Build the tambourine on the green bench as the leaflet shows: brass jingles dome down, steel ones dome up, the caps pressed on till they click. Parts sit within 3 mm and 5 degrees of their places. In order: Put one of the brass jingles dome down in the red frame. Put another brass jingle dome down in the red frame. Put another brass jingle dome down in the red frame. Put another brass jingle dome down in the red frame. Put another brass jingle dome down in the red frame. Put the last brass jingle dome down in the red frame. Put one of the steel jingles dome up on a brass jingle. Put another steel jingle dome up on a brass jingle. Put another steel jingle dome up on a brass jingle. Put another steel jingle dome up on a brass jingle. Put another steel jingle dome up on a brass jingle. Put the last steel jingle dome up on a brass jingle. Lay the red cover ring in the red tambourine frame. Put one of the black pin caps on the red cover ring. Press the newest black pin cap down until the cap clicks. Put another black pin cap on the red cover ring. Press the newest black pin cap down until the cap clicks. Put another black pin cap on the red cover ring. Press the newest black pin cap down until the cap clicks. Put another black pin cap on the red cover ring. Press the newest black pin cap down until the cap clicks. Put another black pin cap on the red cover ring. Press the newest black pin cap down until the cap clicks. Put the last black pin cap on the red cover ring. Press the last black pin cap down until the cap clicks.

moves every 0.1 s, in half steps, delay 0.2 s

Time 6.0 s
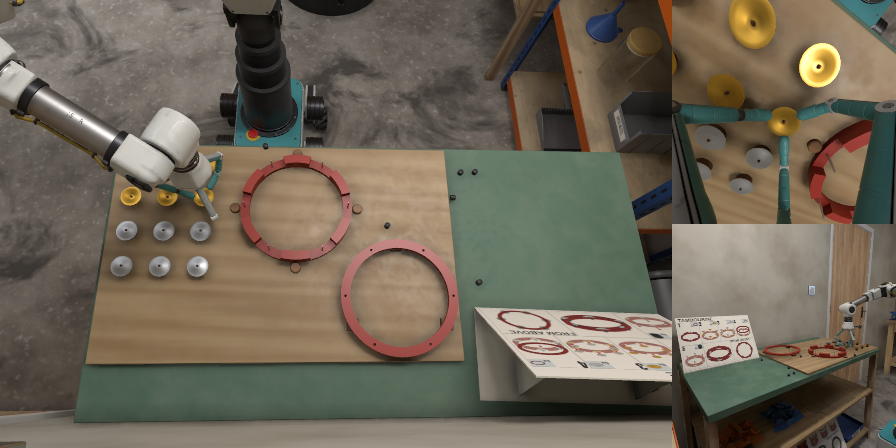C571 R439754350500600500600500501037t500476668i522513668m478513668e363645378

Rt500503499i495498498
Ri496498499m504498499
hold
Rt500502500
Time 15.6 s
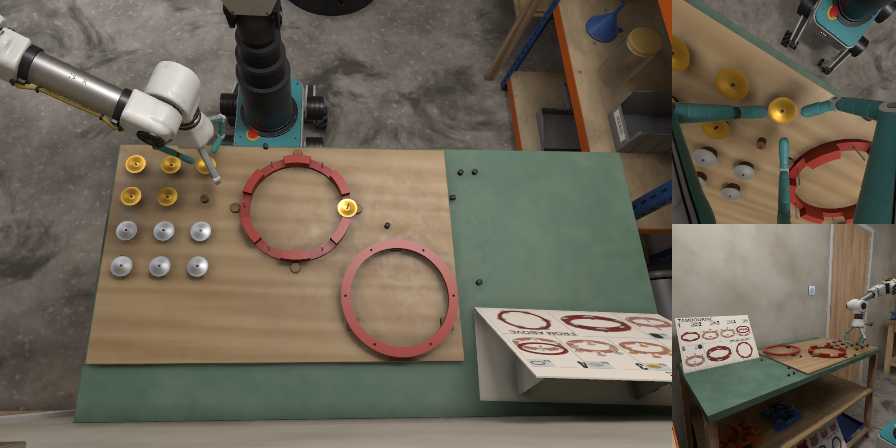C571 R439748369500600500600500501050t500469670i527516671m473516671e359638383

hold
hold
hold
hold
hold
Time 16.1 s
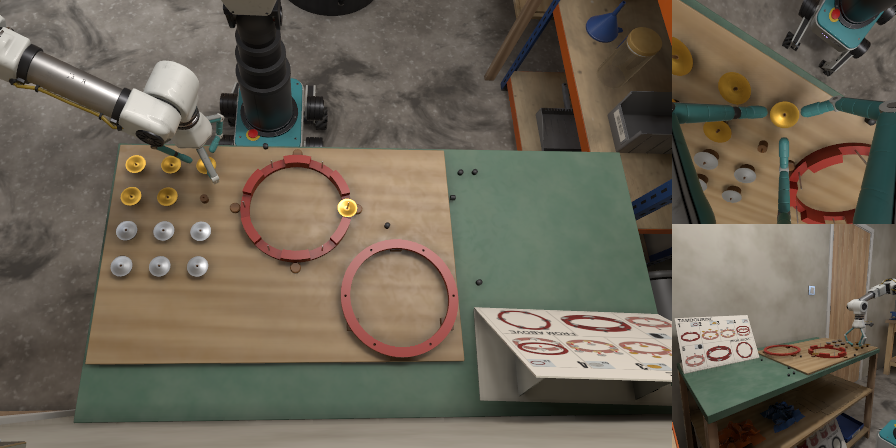C571 R439749370500600500600500501050t500469670i527516671m473516671e359638383

R503498500
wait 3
R503510503
R503522503
R503532503
R503532503
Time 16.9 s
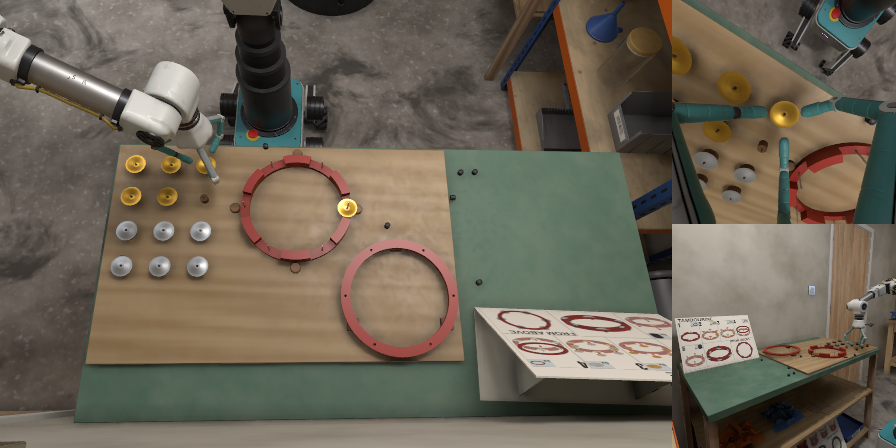C571 R439750370500600500600500501050t500469670i527516671m473516671e360639382

R503522503
R501510502500500500500
hold
Rt500503498i498498497m502498497
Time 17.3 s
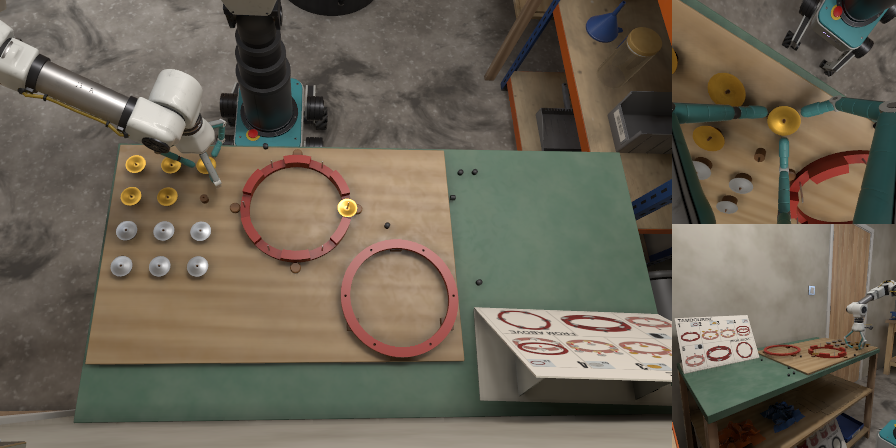C571 R439754370500600500600500501050t500469670i527516671m473516671e361641381

Rt500505498i496497497m504497497
hold
Rt500504499i497498499m503499499
Rt500506500i495498500m505498500
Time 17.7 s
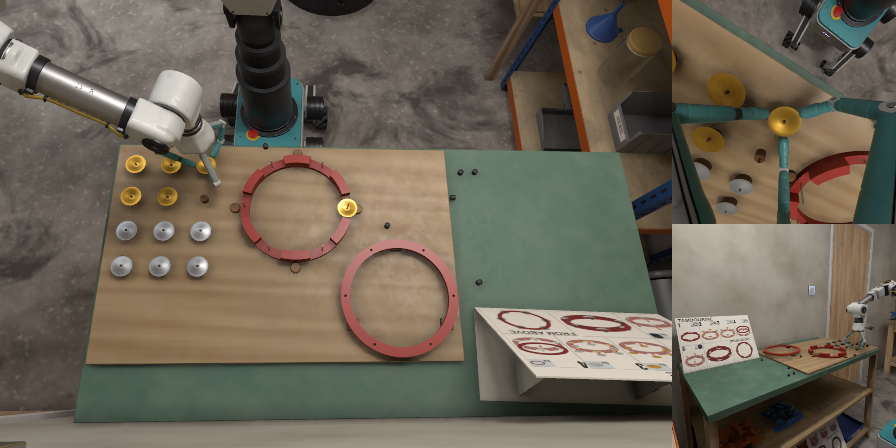C571 R439754370500600500600500501042t500473668i524514668m476513668e360642381

Rt500501500i499500500
Rt500501499i498499499m501499499
Rt500504497i495497497m504497497
Ri494496497
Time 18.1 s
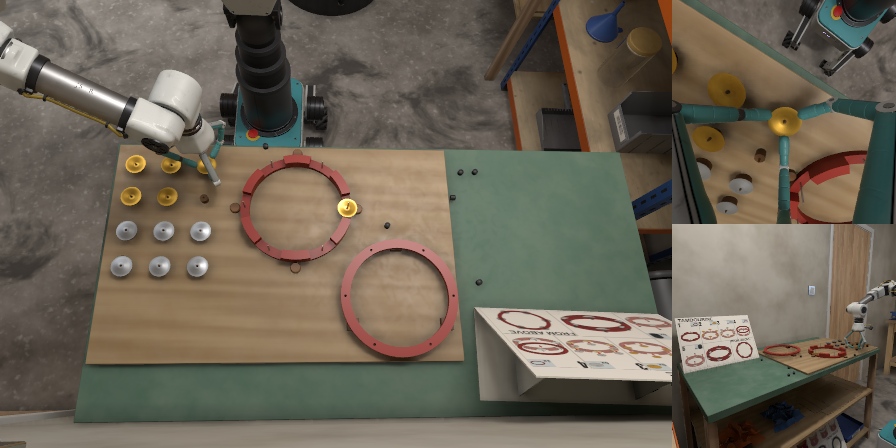C571 R439754370500600500600500501039t500475668i523514668m478513668e360641381

Ri496498499
hold
Ri496498498m504498498
hold
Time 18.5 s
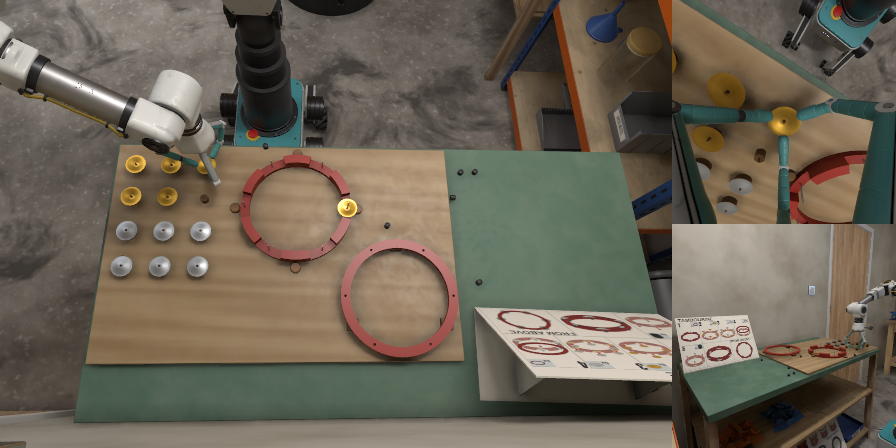C571 R439754370500600500600500501035t500477666i522513667m478512667e360642381

hold
R503482503
R504462502
R511438501
R525428503t500501500i497498499m503499499
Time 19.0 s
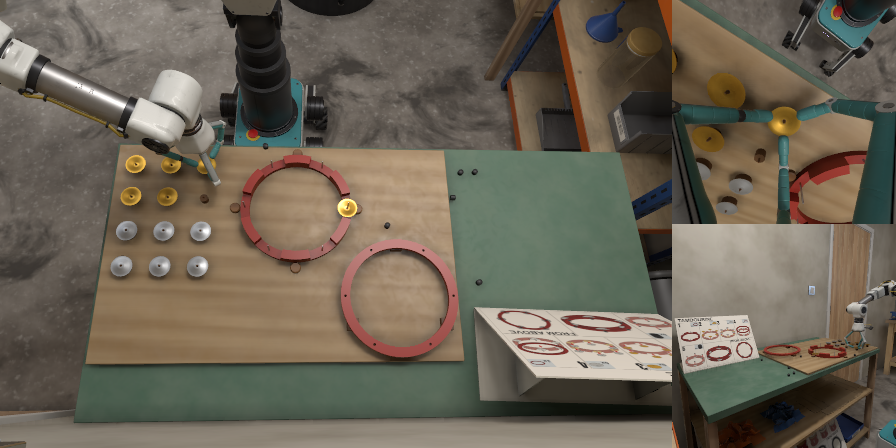C571 R439753370500600500600500501035t500477666i522513667m478512667e360641381

R554442503e537466488
R586466505
R613488504
R630500506
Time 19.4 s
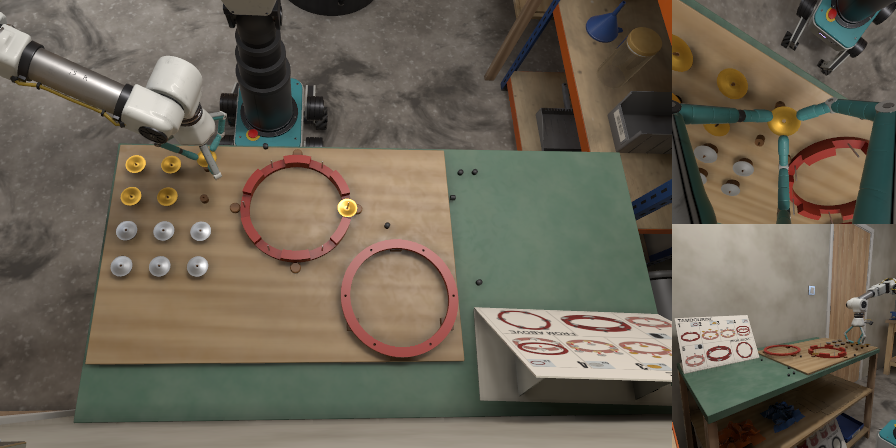C571 R443744370500600500600500501035t500477666i522512667m479512667e365635380

R636504506500502500500e637474454
R632506507e651450471
R609504505e632438489
R582504503t500502499e596454498
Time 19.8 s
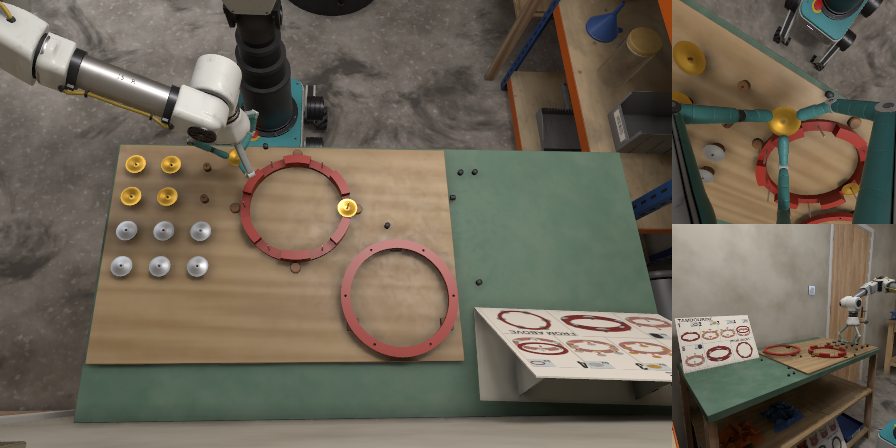C571 R463743370499600500600501501035t500477666i522512667m479512667e387631372

R547500501i496498499m504499499e550476501
hold
R507498502i496498498m504498498
Rt500502499
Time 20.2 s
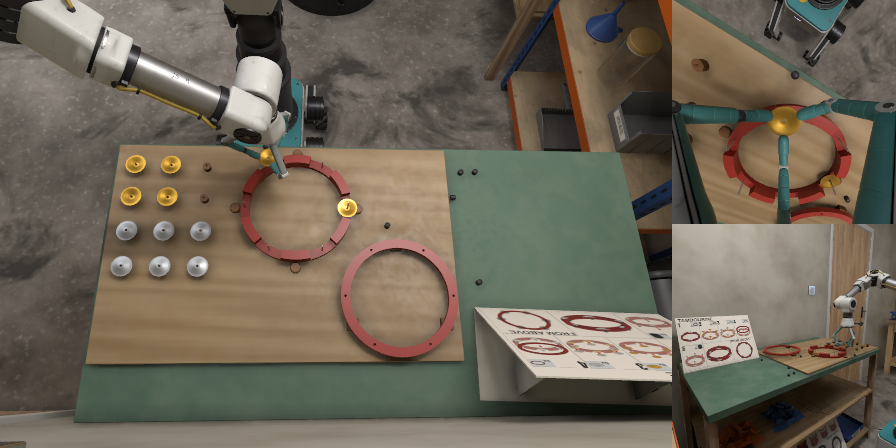C571 R476744370499600500600501500035t500477666i522513667m479512667e401625371

hold
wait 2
R501500502
R503504503
R503510503e503504497
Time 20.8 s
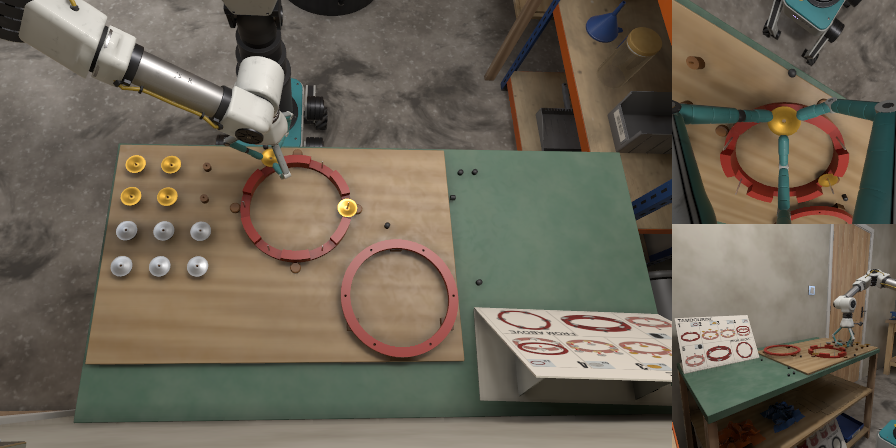C571 R476744370500600500600500500035t500477666i522512667m479512667e401625371

R503512503e506502498
R501514502e507498499
R501512502e507500499
R501514502e503502497
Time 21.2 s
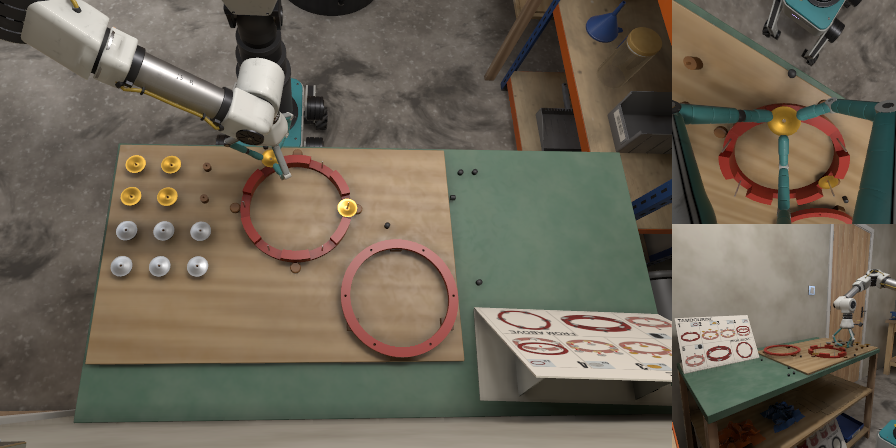C571 R477746371500600500600500500035t500477666i522512667m479512667e402625371

R503512500e506504498
R503514500e505506496
R503514503e506502498
R501514502e506502498
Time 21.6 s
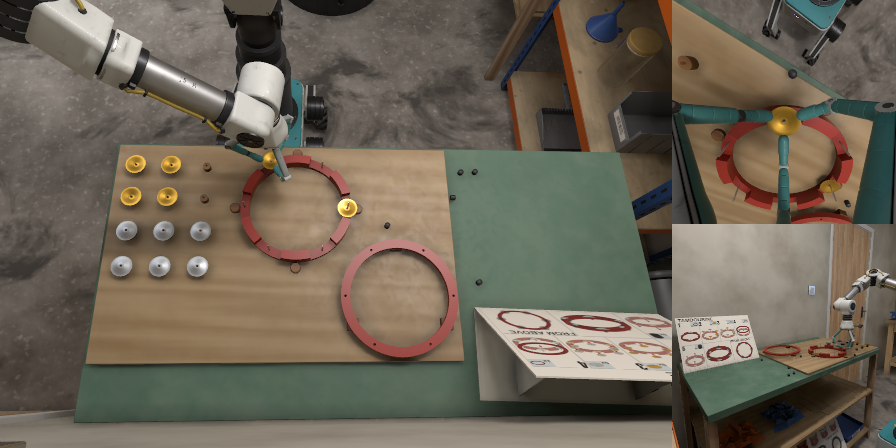C571 R477748371500600500600500500035t500477666i522512667m479512667e403625371

R503514503e506502498
R501512502e506504498
R501514502e505508496
R501512502e506504498
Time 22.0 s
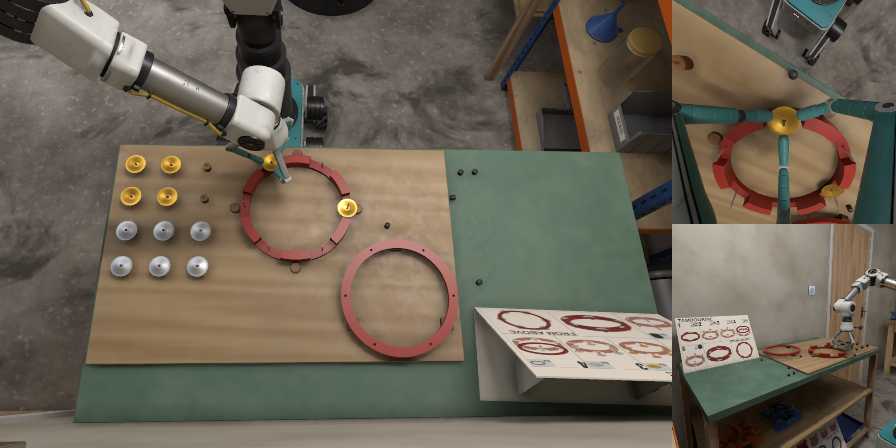C571 R477751371500600500600500500035t500477666i522512667m479512667e405625371

R503514503m502499499e505506496
R503512503e509504498
R501512502e506504498
R501510502t500501500i498499499m501499499e503504497
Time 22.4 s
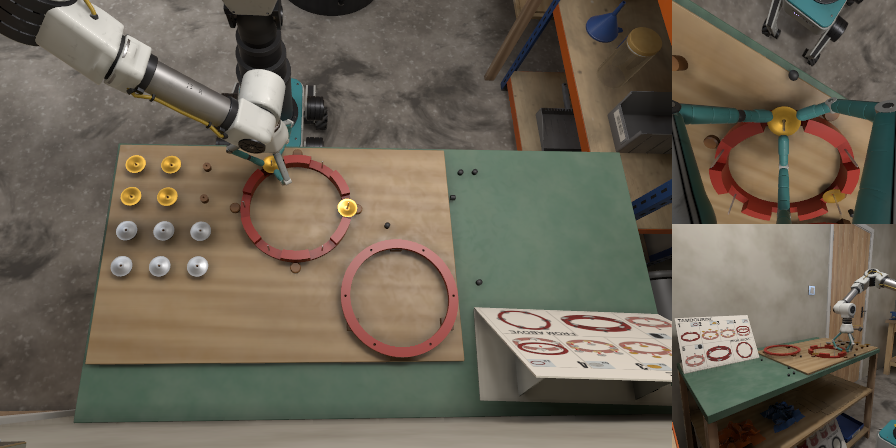C571 R477753371500600500600500500035t500477666i522513667m479512667e407626371

Rt500499500i500499500m501500500e502502499
Ri501500500m499501500
Rt500498500i502501500m498501500
Rt500497500i503502500m497502500
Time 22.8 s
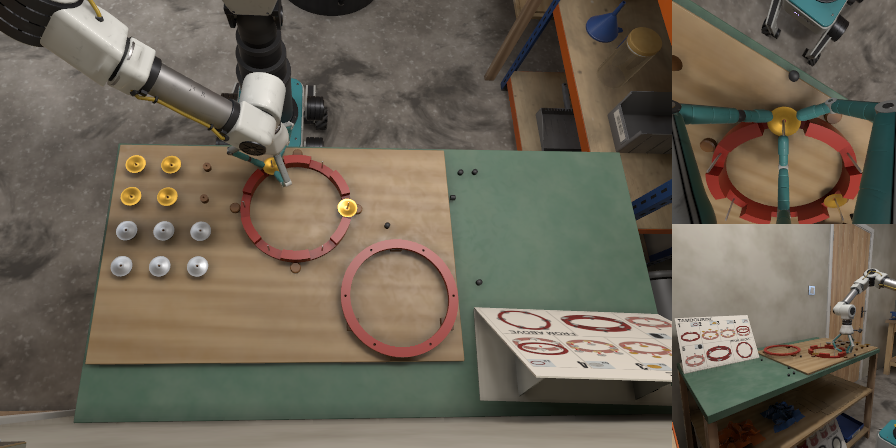C571 R477755371500600500600500500036t500477666i522512667m478512667e408626371

Rt500495500i504502501m496502500
Rt500495503i504502503m496503503
Rt500496504
Ri501501502
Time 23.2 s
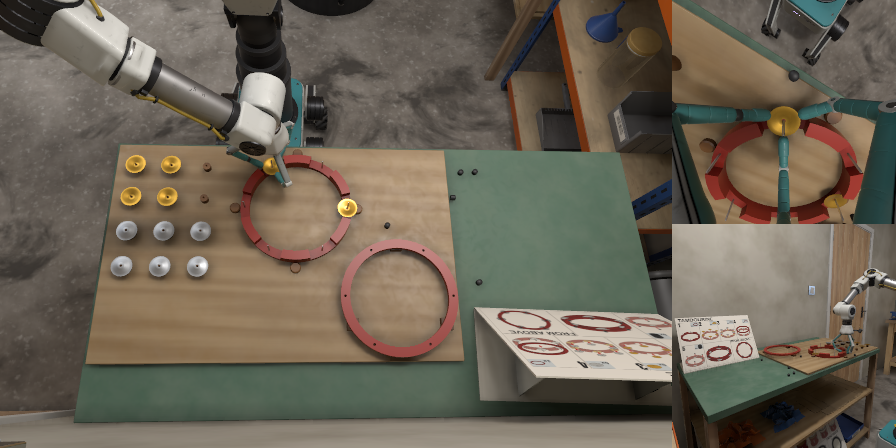C571 R477755371500600500600500500043t500473666i525514667m475514667e408626371

Rt500499501
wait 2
R501480502
R500458500
R490430498
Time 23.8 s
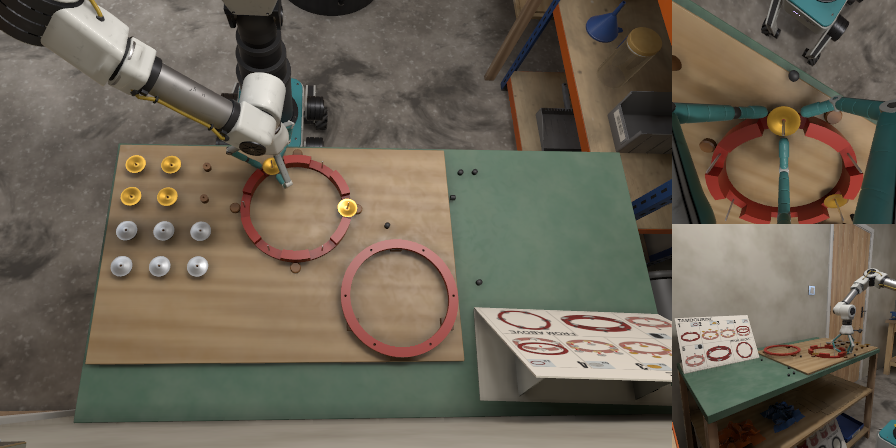C571 R477755371500600500600500500050t500469670i527516670m472516670e408626371

R474418493
R441432481
R410456467
R387480458
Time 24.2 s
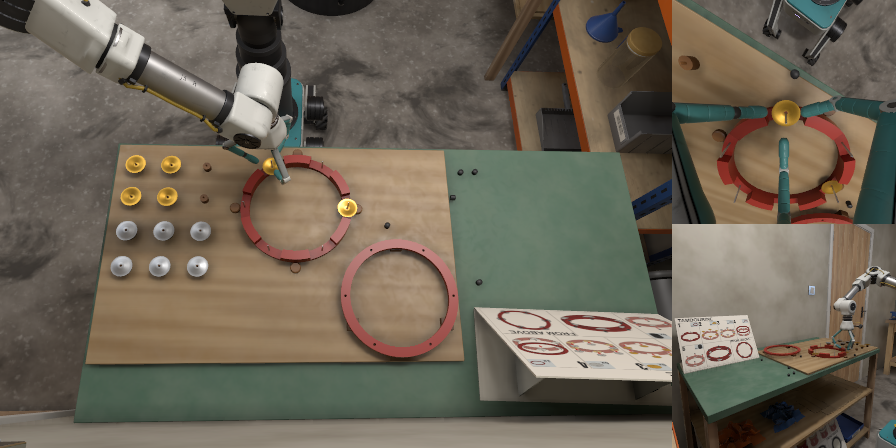C571 R474745370500600500600500500050t500469670i527516670m472516670e400619374

R374492455
R371496455500500500500
R371500455e364548535
R371504455e358572537
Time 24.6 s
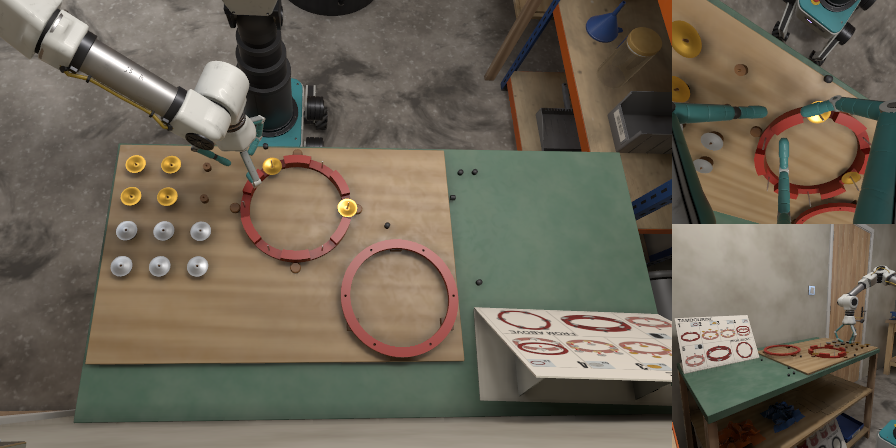C571 R456741363500600500600500500050t500469670i527516670m472516670e380620379

R373510453e360588540
R376524454e379594541
R384534457e394594541
R407538467e424580533
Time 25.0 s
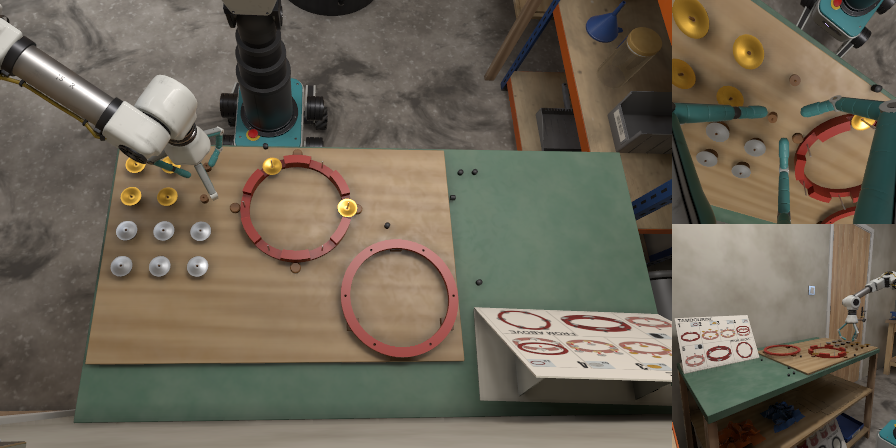C571 R435742355501600500600499501050t500469670i527516670m472516670e358632386

R433534477e450552524
R462522487
hold
hold
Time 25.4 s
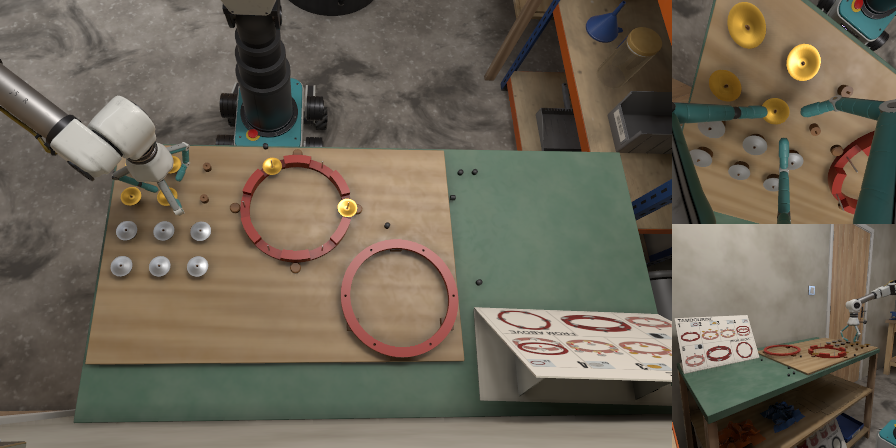C571 R421748350501600500600499500050t500469670i527516670m472516670e349642390

hold
R503498500500500500500
hold
hold
hold
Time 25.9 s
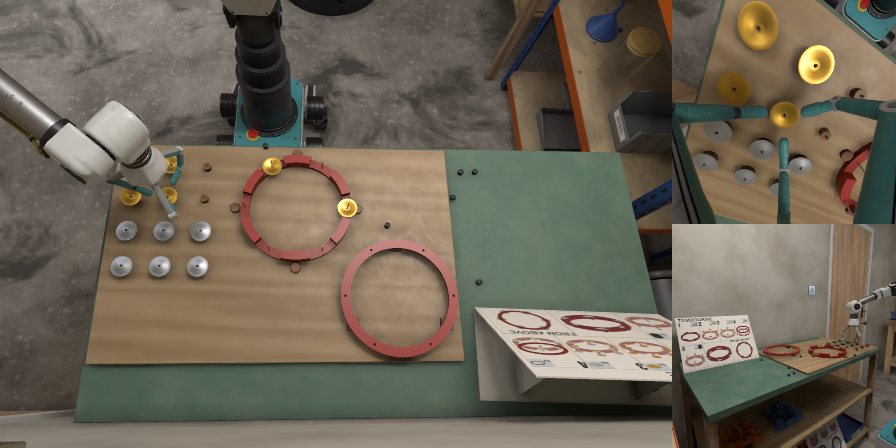C571 R419749349500600500600500500050t500469670i527516670m472516670e348642391

R503508503
R503518503
R501528504
R501528504
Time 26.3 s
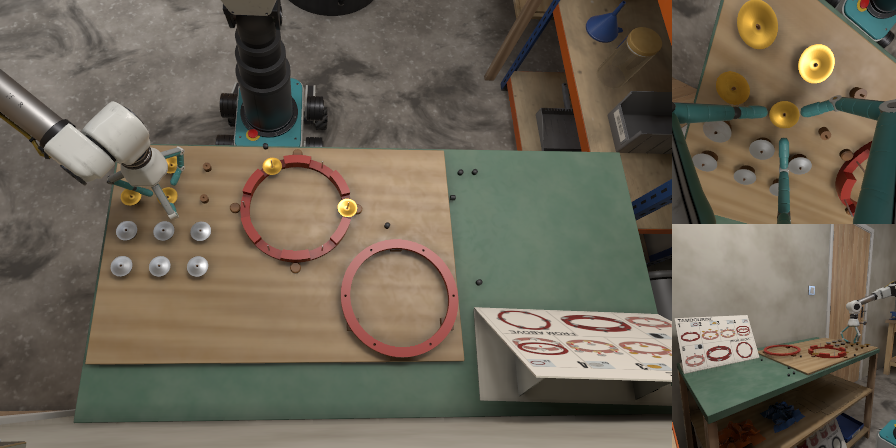C571 R419750349501600500600499501050t500469670i527516670m472516670e348643390

hold
R503508503
hold
Rt500503497i498499497m503498497
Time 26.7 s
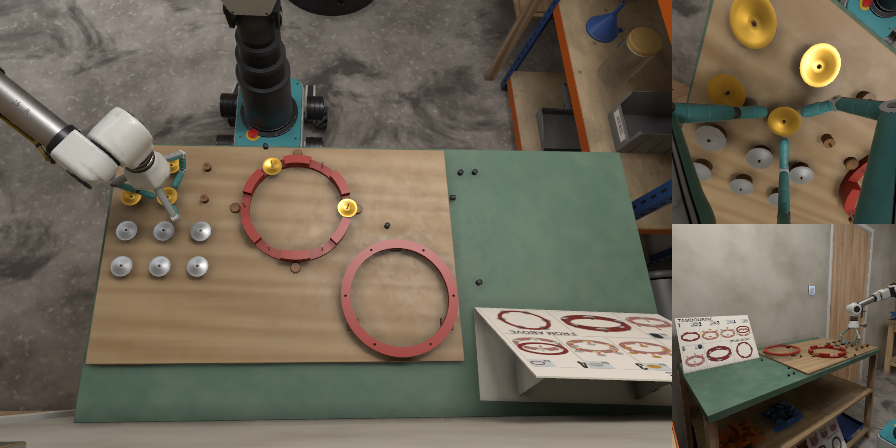C571 R419754350500600500600500500050t500469670i527516670m472516670e348645390

Rt500505497i496497497m505497497
Rt500504498i496498498m504498498
Rt500505500i496498500m504498500
Rt500505500i496498500m504498500
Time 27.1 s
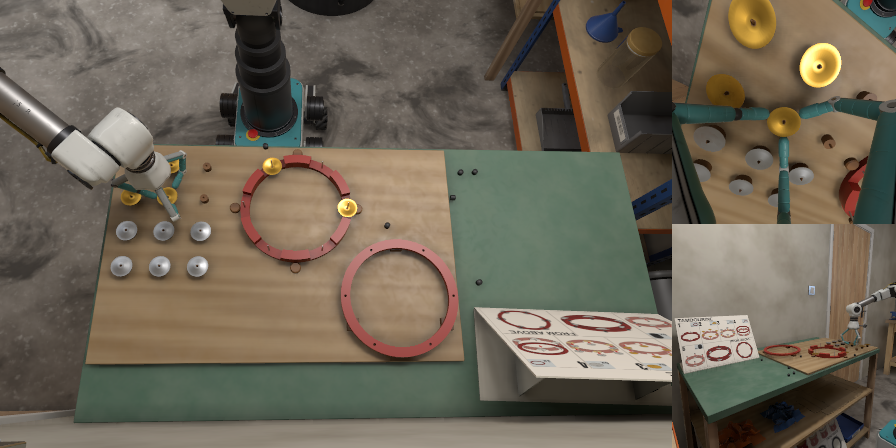C571 R419754350500600500600500500041t500473667i524514667m477513667e348645390

Rt500501500i499499500m501500500
Rt500502498i496498498m504498498
Rt500502498i496497498m504498498
Rt500504498i495497498m505497498
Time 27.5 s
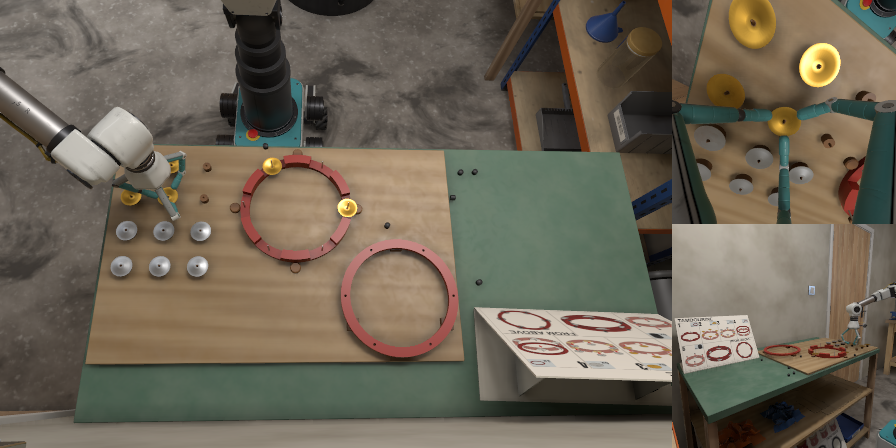C571 R419754350501600500600499500037t500476667i522513667m478513667e348645390

hold
hold
R501480502
R503458500
R513434494
